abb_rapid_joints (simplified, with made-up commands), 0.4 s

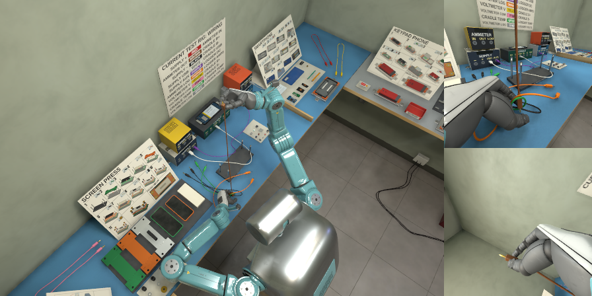R joints 143 18 -26 59 -91 59 -76, 515 -89 713, -14 92 38, 99 16 0, 1, tips 16 35 124, 16 57 126, 6 45 62. L joints 110 28 -90 128 -132 51 -70, 461 -91 40, -22 -63 -74, -94 33 0, 10, tips 15 -29 125, 15 -64 125, 6 -44 75. Torso joints 87. Base. Camera 120 415 1474, 34 -41 -85, -78 -62 -1
T_ROB_R: MoveAbsJ [143.1,17.9,-26.4,59.0,-91.5,59.2,-75.8], v10, fine, tool0;
T_ROB_R: g_MoveTo 0.6;
T_ROB_R: Set_thumb [15.9,35.3,124.1];
T_ROB_R: Set_index [15.9,56.8,125.6];
T_ROB_R: Set_middle [6.4,45.1,62.5];
T_ROB_L: MoveAbsJ [110.1,27.9,-90.3,127.8,-132.0,51.1,-69.7], v10, fine, tool0;
T_ROB_L: g_MoveTo 9.7;
T_ROB_L: Set_thumb [14.7,-29.3,124.7];
T_ROB_L: Set_index [15.0,-64.5,125.3];
T_ROB_L: Set_middle [6.2,-43.6,74.5];
Set_torso [86.9];
Set_base [0.0,0.0,0.0];

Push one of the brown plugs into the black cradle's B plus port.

T_ROB_R: MoveAbsJ [142.5,18.2,-25.9,59.5,-91.2,58.7,-75.2], v10, fine, tool0;
T_ROB_R: g_MoveTo 0.2;
T_ROB_R: Set_thumb [16.6,42.3,122.1];
T_ROB_R: Set_index [17.3,48.9,123.1];
T_ROB_R: Set_middle [6.4,45.1,62.4];
T_ROB_L: MoveAbsJ [109.1,28.1,-90.4,127.7,-133.1,50.4,-69.5], v10, fine, tool0;
T_ROB_L: g_MoveTo 10.0;
T_ROB_L: Set_thumb [14.8,-29.2,124.8];
T_ROB_L: Set_index [14.5,-65.0,125.3];
T_ROB_L: Set_middle [6.2,-43.5,74.6];
